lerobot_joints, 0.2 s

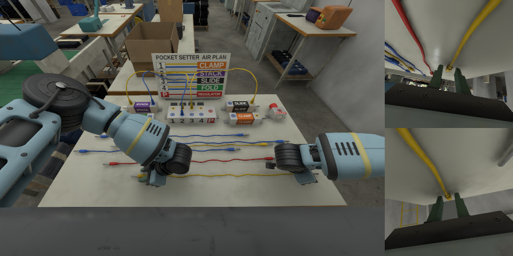R joints 115 57 -134 122 51 -101 -15, 353 -451 818, 0 -74 -67, 100 1 -1, 28. L joints 113 9 -128 110 87 -101 14, 345 191 819, -1 74 -68, -100 -2 0, 28. Torso joints 431. Base. Head 0 52. Camera 176 0 1334, 61 0 -79, 0 -100 0
{"right_j1.pos": 114.8, "right_j2.pos": 57.1, "right_j3.pos": -133.7, "right_j4.pos": 121.7, "right_j5.pos": 51.4, "right_j6.pos": -100.7, "right_j7.pos": -14.7, "right_grip.pos": 25, "left_j1.pos": 113.3, "left_j2.pos": 9.4, "left_j3.pos": -127.9, "left_j4.pos": 110.2, "left_j5.pos": 86.9, "left_j6.pos": -100.8, "left_j7.pos": 14.4, "left_grip.pos": 26, "t1.pos": 431.3, "forward.pos": 0.0, "left.pos": 0.0, "turn_left.pos": 0.0, "pan.pos": 0.0, "tilt.pos": 52.1}

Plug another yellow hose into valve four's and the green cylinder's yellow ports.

{"right_j1.pos": 114.2, "right_j2.pos": 56.8, "right_j3.pos": -133.7, "right_j4.pos": 121.2, "right_j5.pos": 51.1, "right_j6.pos": -100.1, "right_j7.pos": -14.5, "right_grip.pos": 25, "left_j1.pos": 112.9, "left_j2.pos": 9.3, "left_j3.pos": -128.1, "left_j4.pos": 109.8, "left_j5.pos": 86.5, "left_j6.pos": -100.5, "left_j7.pos": 14.3, "left_grip.pos": 26, "t1.pos": 431.2, "forward.pos": -0.1, "left.pos": 0.0, "turn_left.pos": 0.0, "pan.pos": 0.0, "tilt.pos": 52.1}
